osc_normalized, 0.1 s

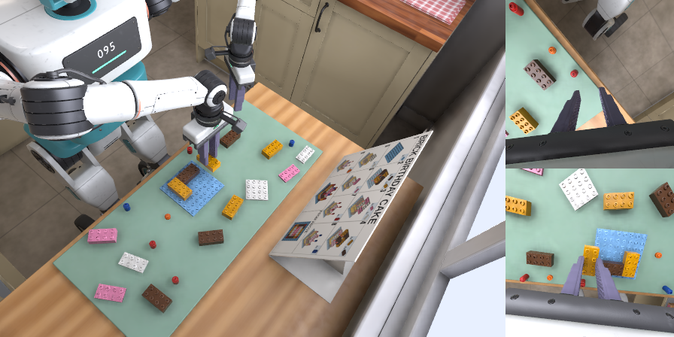R 398 53 81, 0 1 -100, -9 -100 -1, 24. L 322 285 58, 0 0 -100, -82 57 0, 40. Base. Camera 723 -365 866, -22 50 -84, 82 56 12

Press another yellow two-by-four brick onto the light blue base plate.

[0.034, -0.073, -0.008, 0.002, 0.001, 0.013, 1.00, 0.000, 0.000, 0.000, 0.000, 0.000, 0.000, 0.38, 0.000, 0.000, 0.000]
